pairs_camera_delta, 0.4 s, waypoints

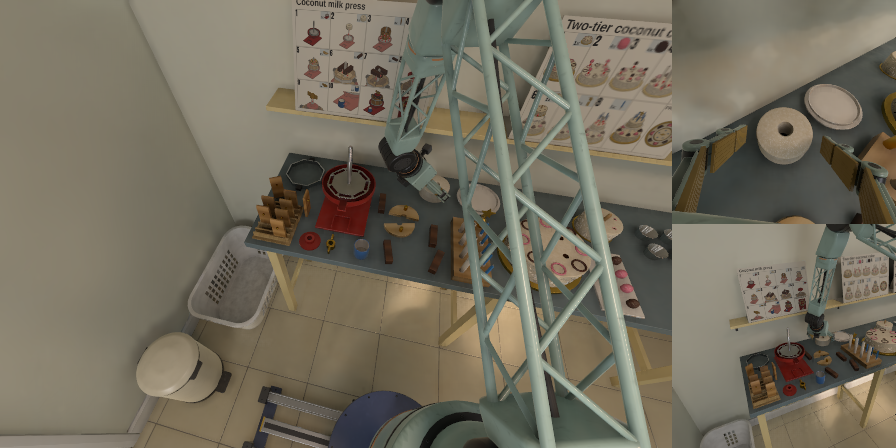R 362 -147 1083, 56 17 81, 53 68 -51, 137. Base. Camera 844, 0 -59 -81

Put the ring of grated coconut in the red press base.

position x=+18 y=+5 z=+25 rotation rx=+0.5 ry=+0.0 rz=+0.0 | base forward=+0 left=+0 turn_left=+0.0
